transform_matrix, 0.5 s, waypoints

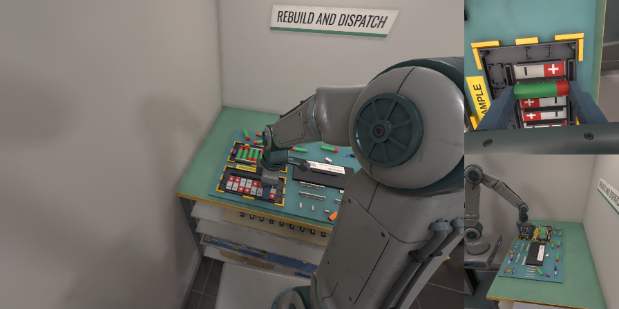R 401 116 35, 0 0 -100, -100 8 0, 64. Base. Camera 2 165 586, 69 13 -72, 18 -98 0
matrix: -0.079 -0.997 0.001 0.401 -0.997 0.079 0.001 0.116 -0.001 -0.001 -1.000 0.035; gripper: 0.064
base: 0.000 0.000 0.000

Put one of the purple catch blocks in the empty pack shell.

matrix: -0.080 -0.997 -0.004 0.401 -0.997 0.080 0.000 0.116 0.000 0.004 -1.000 0.041; gripper: 0.079
